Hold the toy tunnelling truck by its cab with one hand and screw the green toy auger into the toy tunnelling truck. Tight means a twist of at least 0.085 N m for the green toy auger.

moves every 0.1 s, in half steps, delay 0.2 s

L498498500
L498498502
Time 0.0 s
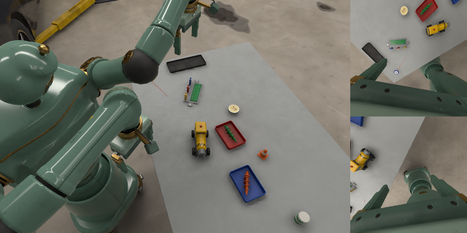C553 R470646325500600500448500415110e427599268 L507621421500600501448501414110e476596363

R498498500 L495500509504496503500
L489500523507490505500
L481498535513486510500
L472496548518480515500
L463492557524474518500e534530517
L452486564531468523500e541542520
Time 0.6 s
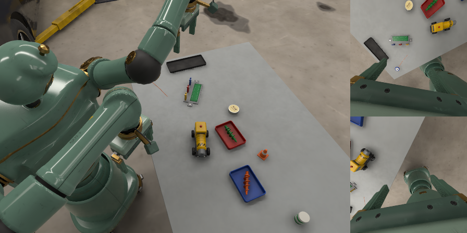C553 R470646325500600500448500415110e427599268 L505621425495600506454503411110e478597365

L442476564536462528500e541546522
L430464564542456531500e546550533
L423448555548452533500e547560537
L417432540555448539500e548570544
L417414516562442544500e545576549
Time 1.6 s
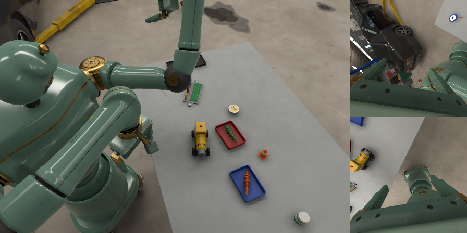C553 R470646325500600500448500415110e427599268 L470592442420544540509575435110e500628385

L560472289603428554500e498600593
L593534271609430553500e487592599
L620606269616430552500e476586604
L636674284614430548500e468570602
L624698322597434529500e475534587
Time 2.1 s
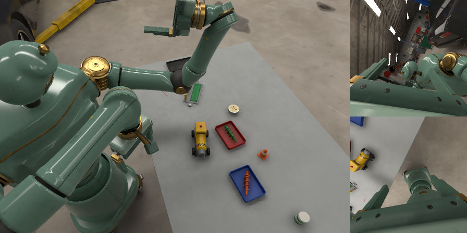C553 R470646325500600500448500415110e427599268 L480580391402482488480595523110e501654407

L596682373575444499500e488490565
L572656414553456470500e499462544
L549624441530474438500e507446521
L532596460513496415500e514438504
L528578478507512410500e514436498
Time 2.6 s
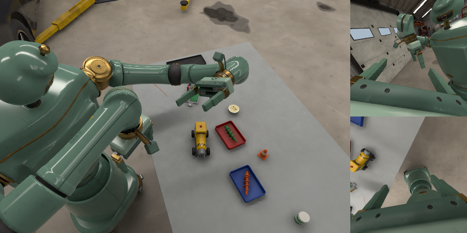C553 R470646325500600500448500415110e427599268 L508628348429504430442554561110e497660427

L535570495507520412500e510438498
L543564512509526416500e506438499
L547556525512532421500e502440502
L551550538515534427500e499446506
L555540551518536436500e499450504
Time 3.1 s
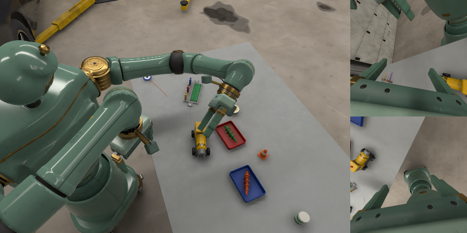C553 R470646325500600500448500415110e427599268 L519651344447559439504573568110e500643426

L556530559520536444500e497452504
L553522563522536451500e495456505
L551514566523534457500e493462509
L546506568524532463500e493460507
L543502565523530469500
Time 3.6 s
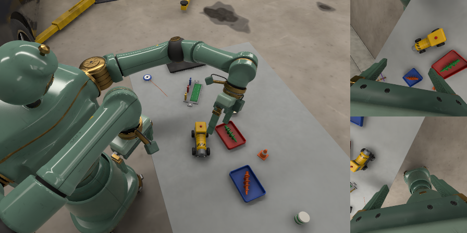C553 R470646325500600500448500415110e427599268 L534662358474590466563543565110e499630428

L535498560522526477500
L530494555521522481500
L525492548518520485500
L518492541514516488500
L513494532511512492500
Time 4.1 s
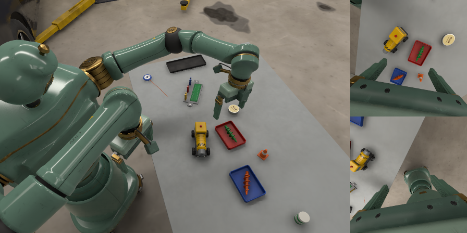C553 R470646325500600500448500415110e427599268 L546662376494599490587511549110e497622430

L509496522509508495500
L504496511505504497500
L501498504
hold
hold
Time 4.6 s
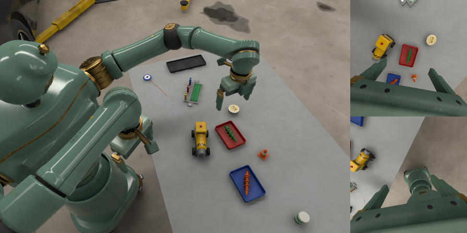C553 R470646325500600500448500415110e427599268 L550661384500600499592500540110e496620432

hold
hold
hold
L496498499
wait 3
L500514502502500500460
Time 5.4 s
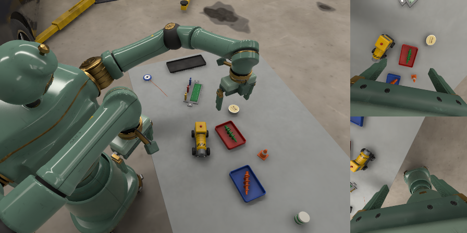C553 R470646325500600500448500415110e427599268 L549661384500600500592500540110e496619432

L500534502502500500460
L500562500500500500460
L500582502500500500466
L500590502
L500584500
